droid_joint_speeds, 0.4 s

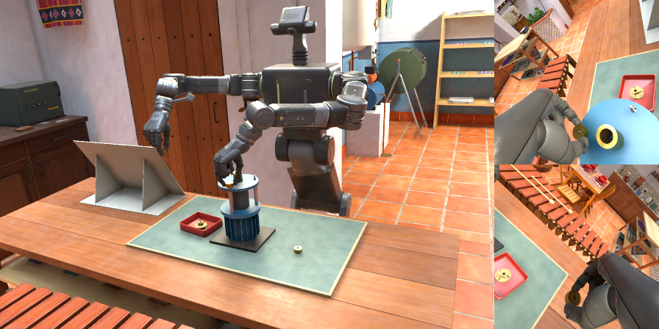R joints 101 62 -94 99 77 -62 32, 534 -309 1115, 0 0 -100, 99 15 0, 10, tips 15 28 124, 15 61 125, 7 45 62, -10 43 56, -22 42 50. L joints 85 15 -77 60 86 -61 -11, 614 2 1069, -1 0 -100, -60 80 1, 9, tips 16 -30 124, 15 -64 125, 7 -45 63, -10 -43 56, -22 -41 51. Torso joints 375. Base. Camera 1573 611 1519, -82 -47 -33, -47 88 -7

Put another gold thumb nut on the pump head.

[0.00, 0.00, 0.00, 0.00, 0.00, 0.00, 0.00, 1.00, 0.000, 0.000, 0.000, 0.000, 0.000, 0.000, 0.000, 0.000, 0.000, 0.000, 0.000, 0.000, 0.000, 0.000, 0.000, 0.00, -0.28, 0.23, -0.69, 0.41, -0.41, -1.29, 0.92, 0.000, 0.025, 0.006, -0.005, -0.027, 0.007, 0.000, 0.000, 0.000, 0.000, 0.000, 0.000, 0.000, 0.000, 0.000, 0.000, 0.000, 0.000, 0.000]
